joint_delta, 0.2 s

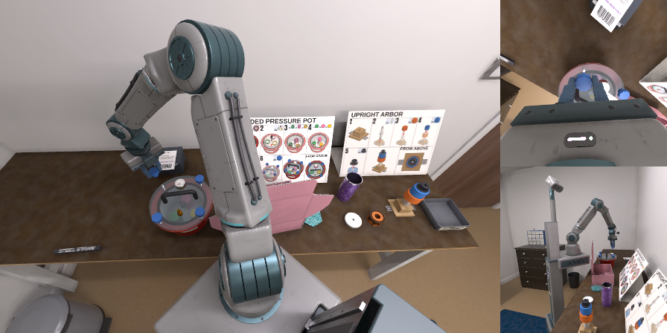R joints 35 34 43 111 -36 44 -150, 557 -23 225, 7 -3 -100, -4 -100 3, 31. Torso joints 592. Base. Head -47 50. Camera -7 93 821, 43 -47 -77, -73 -68 1

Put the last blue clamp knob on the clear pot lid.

R526533528485511530411469 B500500500
